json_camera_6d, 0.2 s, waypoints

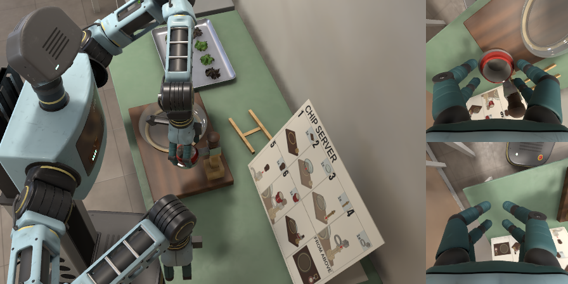R -76 267 1038, -1 58 82, -6 -82 58, 18, tips 19 -17 131, 19 17 131, -19 17 131, -19 -17 131. L -72 21 1241, 3 56 83, 22 -81 54, 63, tips 19 40 131, 19 -40 131, -19 -39 131, -19 39 130. Base. Camera 1200, 1 -58 -81
{"right": {"position": [-0.076, 0.267, 1.038], "rotation": [-0.998, 0.042, -0.038, -0.056, -0.816, 0.576], "gripper": 0.018, "thumb": [0.019, -0.017, 0.131], "index": [0.019, 0.017, 0.131], "middle": [-0.019, 0.017, 0.131], "ring": [-0.019, -0.017, 0.131]}, "left": {"position": [-0.072, 0.021, 1.241], "rotation": [-0.975, -0.161, 0.150, 0.217, -0.811, 0.543], "gripper": 0.063, "thumb": [0.019, 0.040, 0.131], "index": [0.019, -0.040, 0.131], "middle": [-0.019, -0.039, 0.131], "ring": [-0.019, 0.039, 0.130]}, "base": [0.000, 0.000, 0.000]}

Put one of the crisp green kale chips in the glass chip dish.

{"right": {"position": [-0.076, 0.267, 1.038], "rotation": [-0.998, 0.043, -0.037, -0.056, -0.815, 0.576], "gripper": 0.018, "thumb": [0.019, -0.018, 0.130], "index": [0.019, 0.017, 0.131], "middle": [-0.019, 0.017, 0.131], "ring": [-0.019, -0.016, 0.131]}, "left": {"position": [-0.073, 0.015, 1.232], "rotation": [-0.975, -0.161, 0.150, 0.217, -0.812, 0.542], "gripper": 0.063, "thumb": [0.019, 0.040, 0.131], "index": [0.019, -0.039, 0.131], "middle": [-0.019, -0.039, 0.131], "ring": [-0.019, 0.039, 0.130]}, "base": [0.000, 0.000, 0.000]}
